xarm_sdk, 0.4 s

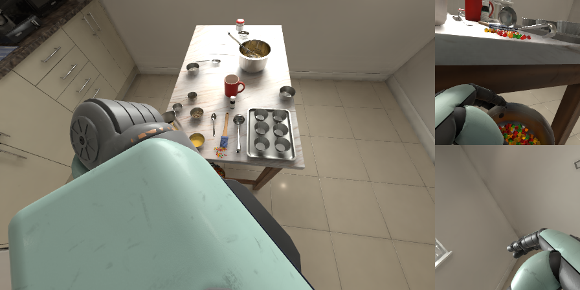R 494 53 1396, 50 83 -25, 85 -53 -8, 81, tips 13 -10 103, 18 89 104, 3 90 105. L 155 237 703, 52 -62 -59, -76 -65 1, 76, tips 13 7 104, 18 -84 105, 3 -80 106. Head 52 60. Camera 64 52 1416, 25 39 -89, 78 -62 -5
right.set_servo_cartesian([494.4, 53.0, 1395.9, -163.0, -74.7, 41.5])
right.set_gripper_position(850)
right.move_thumb(12.6, -10.3, 103.3)
right.move_index(17.8, 89.0, 104.3)
right.move_middle(3.4, 89.6, 105.3)
left.set_servo_cartesian([155.2, 236.7, 703.0, 178.7, -53.6, -48.5])
left.set_gripper_position(802)
left.move_thumb(12.5, 6.6, 104.4)
left.move_index(17.8, -83.6, 104.8)
left.move_middle(3.5, -80.4, 105.7)
head.move(51.6, 60.3)

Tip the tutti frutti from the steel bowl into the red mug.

right.set_servo_cartesian([494.5, 53.0, 1395.9, -163.0, -74.6, 41.5])
left.set_servo_cartesian([183.2, 237.8, 700.1, 178.5, -53.5, -47.0])
left.set_gripper_position(648)
left.move_thumb(13.3, -14.3, 107.5)
left.move_index(17.8, -66.4, 105.8)
left.move_middle(3.6, -73.2, 105.6)
head.move(51.5, 60.2)
